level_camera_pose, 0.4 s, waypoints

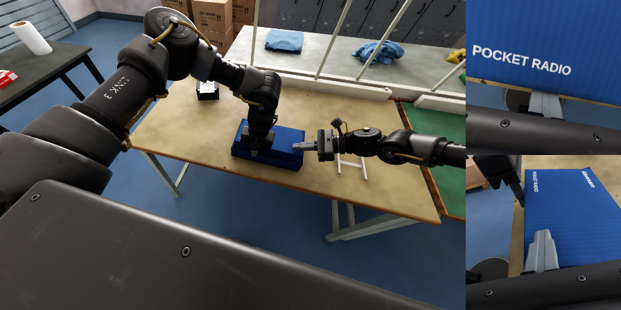R 240 510 381, -86 45 24, 27 0 96, 0. L 86 551 383, 1 100 2, 96 0 -28, 0. Base. Head 17 56. Camera 623, 0 83 56, 100 0 0
R560628345414545524527500596000 L522638346501600502596500472000 B500500500 E500500

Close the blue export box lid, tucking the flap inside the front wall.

R560632345414545524527501596000 L520631342501600502596500472000 E498500
